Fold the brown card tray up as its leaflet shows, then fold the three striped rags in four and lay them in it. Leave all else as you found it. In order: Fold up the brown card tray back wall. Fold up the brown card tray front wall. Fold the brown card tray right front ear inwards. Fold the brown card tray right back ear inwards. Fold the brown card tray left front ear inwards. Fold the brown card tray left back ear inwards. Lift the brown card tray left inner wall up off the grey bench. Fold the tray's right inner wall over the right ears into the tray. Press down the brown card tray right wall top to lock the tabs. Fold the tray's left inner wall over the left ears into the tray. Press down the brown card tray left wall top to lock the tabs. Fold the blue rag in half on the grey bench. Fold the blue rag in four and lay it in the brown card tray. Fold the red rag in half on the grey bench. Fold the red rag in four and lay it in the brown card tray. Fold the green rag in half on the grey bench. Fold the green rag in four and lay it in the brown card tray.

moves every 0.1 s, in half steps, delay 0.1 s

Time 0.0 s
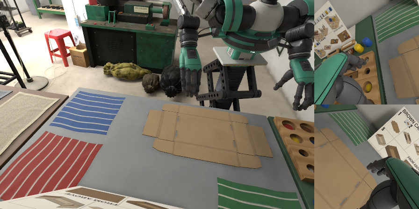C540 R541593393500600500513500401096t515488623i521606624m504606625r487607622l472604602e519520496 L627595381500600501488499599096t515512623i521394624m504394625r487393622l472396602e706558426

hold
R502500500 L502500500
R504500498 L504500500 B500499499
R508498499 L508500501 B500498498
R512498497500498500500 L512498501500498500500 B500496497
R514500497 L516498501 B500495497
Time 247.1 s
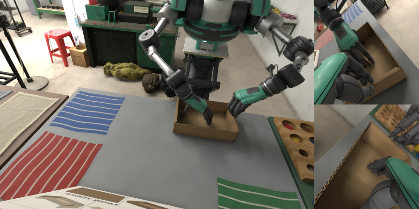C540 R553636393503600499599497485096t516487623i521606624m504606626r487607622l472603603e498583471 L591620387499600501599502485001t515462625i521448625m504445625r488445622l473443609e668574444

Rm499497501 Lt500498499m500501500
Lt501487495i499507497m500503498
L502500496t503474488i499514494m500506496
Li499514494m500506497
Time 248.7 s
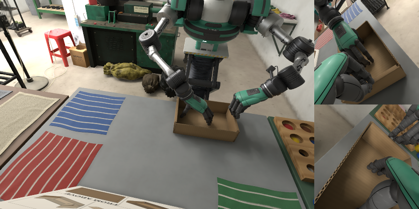C540 R553637393503600499599497485096t515487623i521606624m504606625r487607622l472603603e498583470 L592622386498600501599502485000t513457623i522450625m504448624r488449622l473447609e668574444

L500518498
hold
Lt501499499i500499500
Rm500496502
hold
Rm501496502 Li501499501
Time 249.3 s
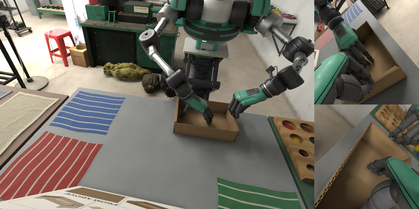C540 R553637393503600499599497485096t515487623i521606624m503607625r487607622l472603603e498583470 L591622387498600500599502485000t513458622i521451624m504448624r488449622l473447609e668574444

hold
hold
hold
hold
hold
hold
hold
hold
hold
Lt501499500
Rm500495502
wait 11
Rm501495502
hold
Rm501494502
Rm500494502
Rm500494502
Rm500494502 Lt502498499
Rm500494502
Rm500494502
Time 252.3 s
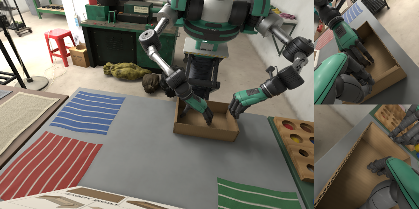C540 R553637393503600499599497485096t516487623i521606624m504606625r487607622l472603603e498583470 L591622386498600500599502485000t512459623i522452625m504448624r488449622l473447609e668574444

Rm500494502
Rm500494502
Rm500494502
Rm501494502
Rm501494502
Rm501495502
Rm500494502
Rm500494502
Rm500494502
Rm500494502
Rm500495502
Rm500495502
hold
hold
hold
hold
hold
hold
hold
hold
hold
hold
hold
hold
hold
Rm501494502
hold
hold
hold
hold
hold
hold
hold
hold
hold
Rm500494502
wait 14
Lt501499500
Li500497501
hold
hold
hold
Rm500495502
Li501498501
hold
hold
hold
hold
R498506500t499506502i500495501m500495501r500498500l500498501 L504502498
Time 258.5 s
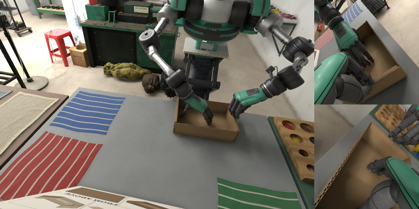C540 R553637393503600499599497485096t516487623i521606624m504606625r487607622l472603603e498583470 L592622386498600500599502485000t512459623i522452625m504448624r488449622l473447609e668574444

R498494500t499511502i500488501m500492500r500493500l500494503 L504488498t501504501i501491503m500495502r499494501l499495501
R498480500t500515502i500484501m500488500r500488500l500490505 L504474500t501519502i501477503m500482502r499485501l498482502
R500470502i500487500m500489499r500488500l500489504 L502464502t501531501i500469501m500471501r500473501l499473501
R502464502i500495500m500489500r500488500l500495502 L502462502t501528500i500470500m501477500r501473499l500477500
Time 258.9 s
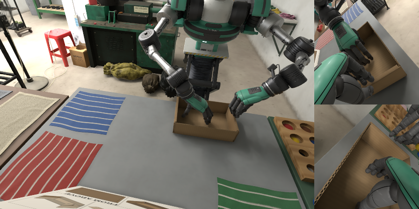C540 R553633393501600500599499485077t515500625i521590625m504596625r487596622l472592608e497582470 L592618386498600501599502485027t513475625i523433629m504432626r487435623l471431611e668573444

R502466502t500503500i500494500m500489500r500489500l500496501 L502466504500498500500i499482498m501485499l501485499
R500466500m500495500r500495500l500497500 L505478512500488500500i499492497m500493499r500490499l501491498
R502468500t499501498m500495500r500496500 L507488520500476500500i499498498
R502468500t500499499i500499500m500499500 L508494529500470500500e549492523
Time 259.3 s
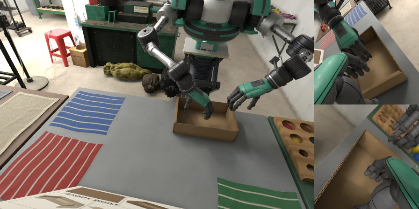C540 R553627393500600500599500485066t515504625i521585625m504587625r487586622l473587609e496579469 L593613388499600500600501493061t514492624i522416626m504416625r487415622l472415610e673571445

R502468500t500507500i500494500m500495500 L506494530500470500500t501499501i499500500
R500468502t500500499i500499500m500499500 L506496530500468500500
R500468502t500504500i500501500 L506496530502468500500
R500466502498500496500 L508496531502470500500
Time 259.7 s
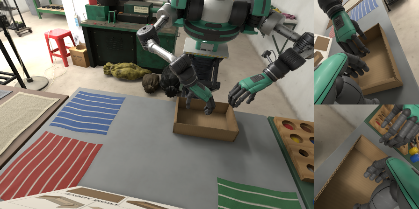C540 R553620393500600500599500485061t515507624i521583625m504584625r487585622l473587609e495576469 L594611394499600500599501516060t515491625i521415626m504416625r487415622l472413609e682570450

R498466502499502492500 L508496531500470500500
R496466504497504488500 L506496528500468500500
R496464506497504484500 L506496528500468500500
R493464508495506480500 L506496528502470500500
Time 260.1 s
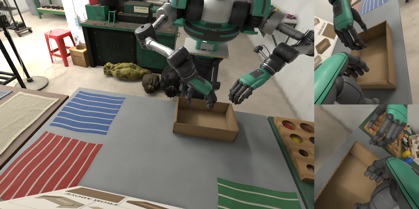C540 R553613393508600498598492483060t515509625i521584625m504584625r487585622l473587609e492576471 L596611400499600500593501537060t515491625i521416626m504416625r487415622l472413609e688568455

R494464506495506480500 L506496530500470498500
R494464506497506480500 L506494528500468498500
R494462506497504480500 L506494528500468500500
R494464506495504480500 L508496529502468500500
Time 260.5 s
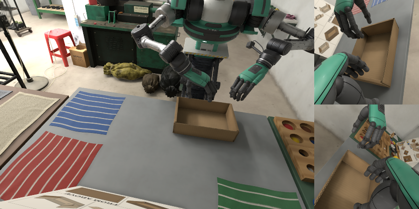C540 R552605394522597495595478479060t515509625i521584625m504584625r487585622l473587609e488577475 L597609406500600500583501556060t515491625i521416626m504416625r487415622l472413609e692567459

R494466506495504482500 L508496531502470500500
R494464506497506482500 L506496528500470500500e511488511
R494462506497506480500 L506494528500470500500
R493464508495506480500 L506494528500468498500
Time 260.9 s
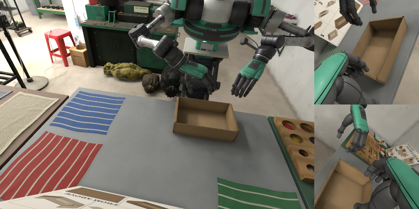C540 R551597395534594491591465477060t515509625i521584625m504584625r487585622l473587609e484579478 L599608412499600500569501572060t515491625i521416626m504416625r487415622l472413609e695565461

R496466506495504482500 L506496528502470498500
R496480504499502488500 L503498518500482500500
L502500506500492500500
R500500500
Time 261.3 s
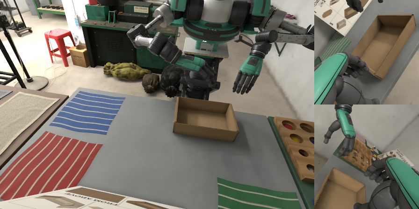C540 R550592396542590488587456476060t515509625i521584625m504584625r487585622l473587609e482580480 L600608415500600500558500582060t515491625i521416626m504416625r487415622l472413609e695565462

L500500500
hold
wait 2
L500498504
hold
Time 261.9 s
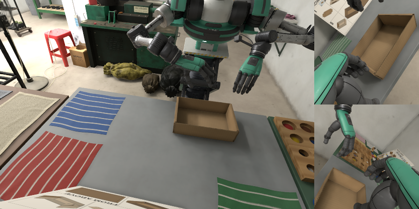C540 R550593396542590489587456476060t515509625i521584625m504584625r487585622l473587609e482580480 L600608415500600500558500582060t515491625i521416626m504416625r487415622l472413609e695565462

L500498504
hold
hold
hold
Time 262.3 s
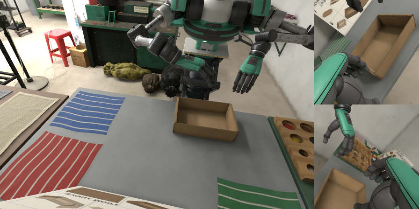C540 R550593396542590489587456476060t515509625i521584625m504584625r487585622l473587609e482580480 L599608416500600500558500582060t515491625i521416626m504416625r487415622l472413609e695565462

R502498500498500500500
R506490498496500496500
R512480497491502489500
R520468495487502483500e496504506
R526458494481502477500e491502507
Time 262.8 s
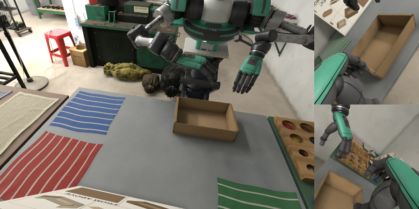C540 R553589395548586483583450477060t515509625i521584625m504584625r487585622l473587609e482581481 L599608416500600500558500582060t515491625i521416626m504416625r487415622l472413609e695565462

R529442490478504470500e489500509
R529430490474508464500e489502513
R527418488473514460500e489502515
R523412487473518458500e487502517
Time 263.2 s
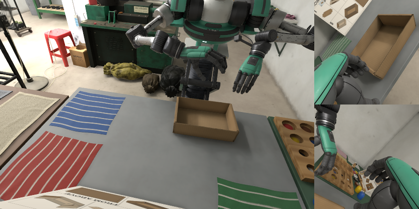C540 R559574392564569467568429484060t515509625i521584625m504584625r487585622l473587609e480580483 L599608416500600500558500582060t515491625i521416626m504416625r487415622l472413609e695565462

R513408485475524456500e487502517
R501410482479530455500e485504519
R487416479485538455500e485504521
R475432478493542459500e485504521
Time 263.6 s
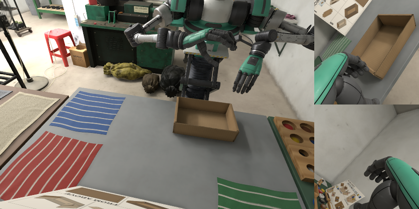C540 R560555388572542444540410485060t515509625i521584625m504584625r487585622l473587609e477581487 L599608416500600500558500582060t515491625i521416626m504416625r487415622l472413609e695565462

R464448476502546464500e484502523
R456476475514548471500
R453506479524550478500e486502523
R453534487533548486500e486504523
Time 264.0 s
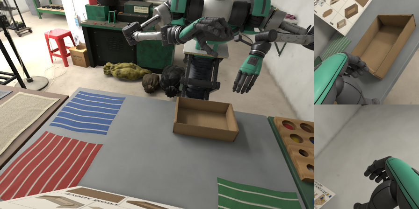C540 R551549382558533425513406468060t515509625i521584625m504584625r487585622l473587609e474580491 L599608416500600500558500582060t515491625i521416626m504416625r487415622l472413609e695565462

R458562497544544497500e486502523
R463586512552538505500e486498523
R472604530557530514500e487496521
R479614549561524520500e487496521
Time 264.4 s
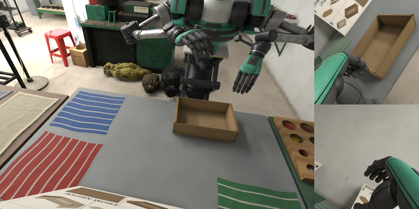C540 R543566384537559428502422437060t515509625i521584625m504584625r487585622l473587609e471580496 L599608416500600500558500582060t515491625i521416626m504416625r487415622l472413609e695565462

R486618567563514524500e487496519
R491610582562506528500e489492517
R492604592560500530500e489494515
R494588596556494530500e491494513
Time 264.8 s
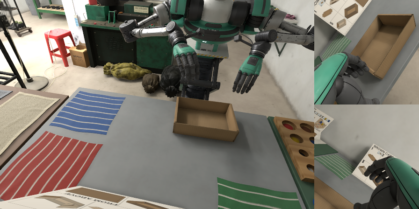C540 R540590401519589459509456410060t515509625i521584625m504584625r487585622l473587609e468580500 L599608416500600500558500582060t515491625i521416626m504416625r487415622l472413609e695565462

R496576596552490526500e493496512
R496560590545488523500e495494510
R495546578537488520500e495496508
R494534562529490516500e496498506
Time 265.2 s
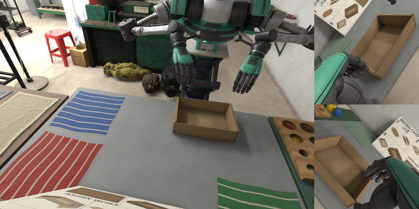C540 R539604421505599490521489403060t515509625i521584625m504584625r487585622l473587609e467579503 L599608416500600500558500582060t515491625i521416626m504416625r487415622l472413609e695565462

R495520544521494511500
R496512526512496507500
R499502510506498502500
R500500502
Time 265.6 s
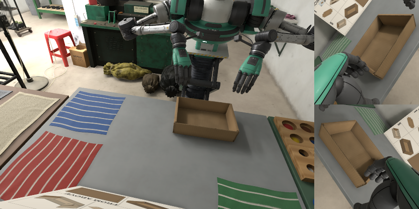C540 R538607428500600500525500403060t515509625i521584625m504584625r487585622l473587609e467578503 L599608416500600500558500582060t515491625i521416626m504416625r487415622l472413609e695565462

hold
hold
hold
B500498500
B501493500
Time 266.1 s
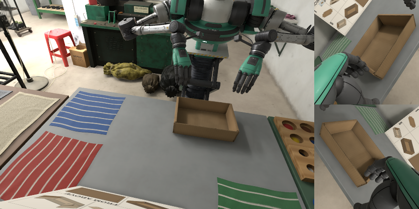C540 R538607427500600500525500403060t515509625i521584625m504584625r487585622l473587609e467578503 L599608416500600500558500582060t515491625i521416626m504416625r487415622l472413609e695565462

B503485500
B504476501
B506467501
B507459501
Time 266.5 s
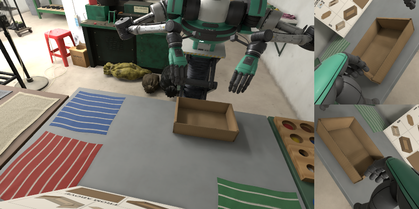C540 R532607427500600500525500403060t515509625i521584625m504584625r487585622l473587609e461578503 L593608416500600500558500582060t515491625i521416626m504416625r487415622l472413609e690565462

B508453500
B508447501
B510441501
B511435501
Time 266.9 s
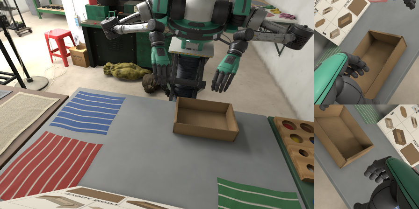C540 R509607428500600500525500403060t515509625i521584625m504584625r487585622l473587609e437578503 L570608417500600500557500582060t515491625i521416626m504416625r487415622l472413609e665565463

B512431501
B512428501
B513426502
B513425502
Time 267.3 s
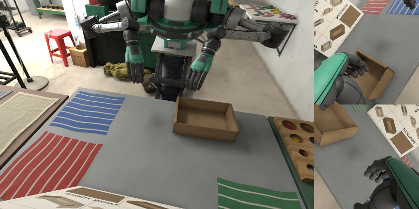C540 R479607428500600500525500403060t515509625i521584625m504584625r487585622l473587609e408578503 L541608417500600500557500582060t515491625i521416626m504416625r487415622l472413609e636565463

B513425502
B512426501
B512428501
B511430501
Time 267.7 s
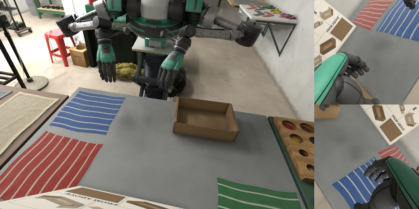C540 R449607428500600500526500403060t515509625i521584625m504584625r487585622l473587609e377578503 L511608417500600500557500582060t515491625i521416626m504416625r487415622l472413609e606565464

B511434501
B510439501
B510444501
B508450501
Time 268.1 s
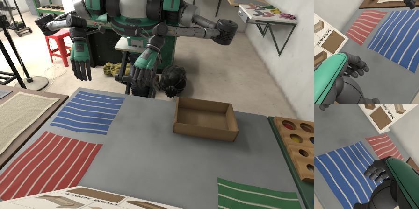C540 R423607428500600500526500403060t515509625i521584625m504584625r487585622l473587609e352578503 L485608418500600500557500582060t515491625i521416626m504416625r487415622l472413609e581565465

B507457501
B506465500
B505473500
B503481500
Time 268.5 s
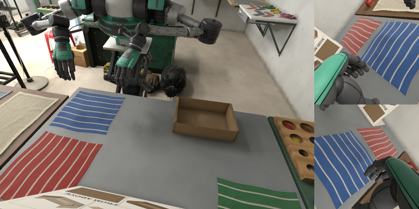C540 R409607428500600500526500403060t515509625i521584625m504584625r487585622l473587609e339578503 L471608418501600500557500582060t515491625i521416626m504416625r487415622l472413609e568565465

B502490501
hold
hold
hold
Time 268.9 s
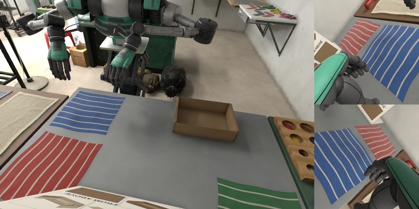C540 R406607428500600500526500403060t515509625i521584625m504584625r487585622l473587609e334578503 L468608418500600500556500583060t515491625i521416626m504416625r487415622l472413609e563565465

hold
hold
hold
Lt500502500i500497500m500499500
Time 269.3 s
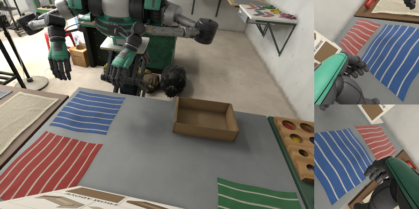C540 R406607428500600500526500403060t515509625i521584625m504584625r487585622l473587609e334578502 L468608418500600500556500583060t515491625i521416626m504416625r487415622l472413609e563565465

Lt500509501i500490501m500493501r500497500l500498500
Lt500516500i500484500m500486501r500490501l500494498
Lt500518498i500485499m500481500r500486500l500489496
Lt500513497i500489497m500485499r500483499l500486494
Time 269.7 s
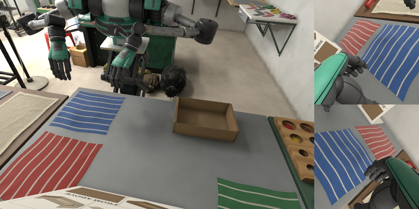C540 R406607428500600500526500403060t515509625i521584625m504584625r487585622l473587609e334578502 L468608418500600500556500583089t515505625i521400626m504402626r487406623l472408607e563565465

Lt500507498r500487499l500490496
Li500497499
Ll500498499
Ll500498499
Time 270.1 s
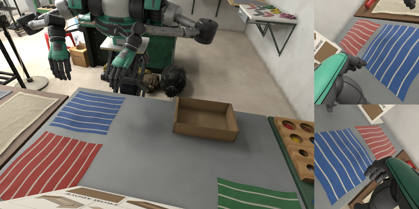C540 R406607428500600500526500403060t515509625i521584625m504584625r487585622l473587609e334578502 L468608418500600500556500583096t515512623i521396625m504394625r487393622l472397603e563565465

hold
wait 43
R504510502t500501500i500498500m500498500r500498500l500497500 L498510504t500493501i500502500m500502500r500502500l500501501
R508522505t500506500i500493500m500493500r500493500l500491500 L494520506t500488501i500507501m500508500r500508500l500505503
R510528505498502500500t500511500i500489500m500489500r500489500l500494500 L491528507498498502500t500484501i500512501m500513500r500512500l500509504
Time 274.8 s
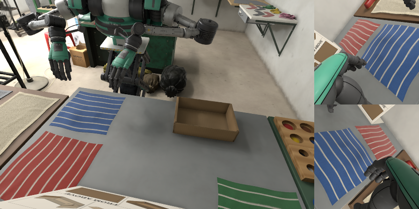C540 R407609428500600500526500403057t515511625i521582625m504582625r487583622l473583609e334579503 L467610418500600500556500583093t515506624i521399626m504397625r487396622l472397603e563566465

R508526503t500503500i500498500m500499500r500494500l500496500 L491528507t500486500m500513500r500511500l500508504
R508528505t501515498i500492499m500496499r500495500l500496500 L493528508t500487500i500505498m500512500r500511500l500507503
R508528505498502500500t500502500i500497500m500497500 L493526508500498500500t500487500i500507499m500512500r500511500l500507503
R508528505i500499500m500498500 L493526508t500487500i500511499m500512500r500511500l500511502
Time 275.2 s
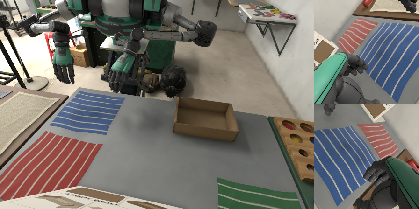C540 R408615429500600499525499403036t516523624i521573625m504576625r487574622l473577609e335582504 L466615420499600499555501583063t515489624i521409625m504413625r487411622l472407608e562568465

R508526505t500512497i500493499m500495499 L493526508498498500500t500495500i500512500m500512500r500512500l500515501
R508526505500502500500t499500500i500499500m500498500 L491526507498498502500t500497500i500512500m500510500r500512500l500513500
R508528505498502500500t500507499i500496500 L491528509t500498500i500505500m500505500r500505500l500505500
R510528503498502500500t500493502i500503501 L491528507t500498500i500505500m500503500r500505500l500504500
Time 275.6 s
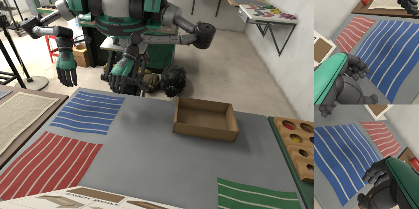C540 R410621430500600498523498403031t515525624i521571625m504572625r487574622l473576609e335584504 L464621421499600498554502584043t515483624i521424625m504426625r487424622l472422609e561571465

R510528505498502500500t500495501 L493528508498498500500t500497500i500504500l500502500
R510526505 L493526508t500499500i500501500
R508526505498502498500t500498500 L493526508498498502500t501488498i500506499m500504499
R508526503 L491526507t500499500i500501500m501500500
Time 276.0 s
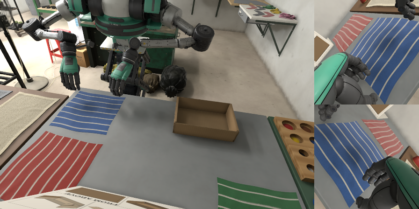C540 R412626430501600497522497403036t515521625i521572626m504572625r487574622l473576609e336587505 L463627423499600497553503585036t515479624i521427625m504427625r487427622l472424609e560574465

R508526503498502500500 L493526508t501491499i500505500m500502500
R506522502 L496524504t499505501i500498501m500498501
R502518502 L500518500500498500500
R500514500 L500516500
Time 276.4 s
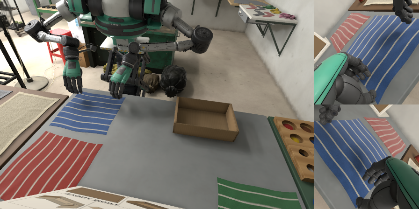C540 R413631431501600496521496402036t515521625i521572626m504572625r487574622l473576609e337589506 L462631423498600497553503585034t515477624i521428626m504427625r487427622l472424609e559576465

R500514500 L500516500
R500514500 L500516500
R500514500 L500514500
L500510500
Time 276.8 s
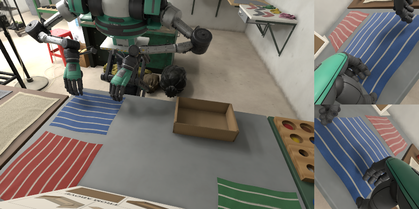C540 R413633431501600496521496402036t515521625i521572626m504572625r487574622l473576609e338590506 L462634423498600497552503585037t515479624i521427626m504427626r487427622l472424609e559577465

R500502502
hold
hold
R500500500
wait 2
L500498500
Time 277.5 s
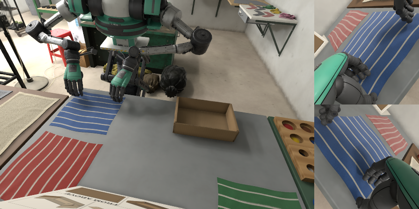C540 R413634431501600496521496402036t515521625i521572626m504572625r487574622l473576609e338590507 L462635423498600497552503585037t515479624i521427626m504427626r487427622l472424609e559578465

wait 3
R500502500 L500502500
R500504500 L500506500
R500508500 L500508500e500496498
R500508500 L500508500
R500506500 L500506498
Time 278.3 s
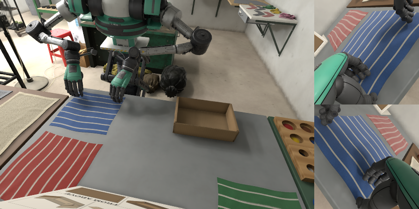C540 R413635431501600496521496402036t515521625i521572626m504572625r487574622l473576609e338590507 L462636423498600497553503585037t515479624i521427626m504427626r487427622l472424609e559577465

R500506500 L500508500
R500506500 L500506500
R500508500 L500506502
hold
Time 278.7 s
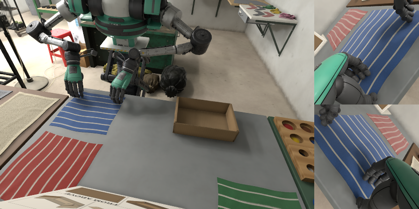C540 R413636431501600496521496402036t515521624i521572626m504572625r487574622l473576609e338591507 L462638423498600497553503585037t515479624i521427626m504427626r487427622l472424609e559578465

L500504500t501500500
R498508500
hold
Lt501501501
Rt501505500i500494500m500495500r500495500l500494500 Lt501496501i500506500m500506500r500506500l500506500
hold
Ri500494500m500495500r500495500 Lt501495500i500506500m500506500r500506500
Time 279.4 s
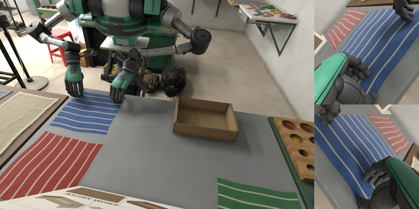C540 R413636431501600497521497402033t514522624i521570626m504570625r487571622l473573609e338591507 L462638423498600497553503585033t514478625i521430626m504430626r487429622l472427609e559578465

Rt501505500i500494500m500495500r500495500l500495500 Lt501493500i500506500m500506500r500506500l500505500
Rt501505500i500494500m500495500r500495500l500495500 Lt501493500i500506500m500506500r500506500l500505500
Ri500494500m500495500r500494500 Li500506500m500506500r500506500l500505500
Rt501506500i500494500m500495500r500494500l500496500 Lt500494500i500507500m500506500r500506500l500505500
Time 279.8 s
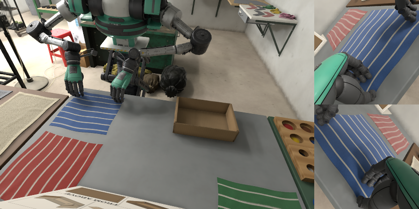C540 R413636431501600497521497402024t514524625i521562626m504564625r487565622l473567609e338591507 L462638423498600497553503585019t515471625i521437626m504437626r487437622l473434609e559578465

Rt501506500i500494500m500495500r500494500l500496500 Lt500494500i500506500m500506500r500506500l500505500
Rt500507500i500494500m500495500r500494500l500496500 Lt500494500i500507500m500506500r500506500l500505500
Rt500507500i500493500m500495500r500494500l500496500 Lt500494499i500507499m500506499r500506500l500505500
Rt500508499i500493499m500495500r500494500l500496500 Lt501493499i500507499m500506499r500506499l500505500
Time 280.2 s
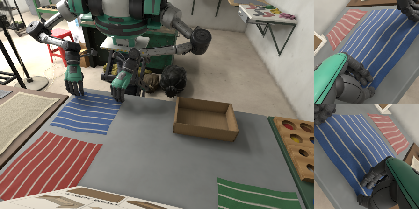C540 R413636431501600497521497402014t514528625i521555626m504558625r487558622l473562609e338591507 L462638424498600497553503585005t514465625i521445626m504444626r487444622l473440609e559578465

Rt501508499i500493498m500495500r500494500l500496500 Li500506499m500506500r500506499l500505500
Rt501508499i500494498m500495500r500494500l500496500 Lt500496500i500505499m500505500r500506500l500505500
Rm500495500r500494500l500496500 Lt500496500m500505500l500505500
Rt501506500m500495500l500496500 Lt500494500l500505500
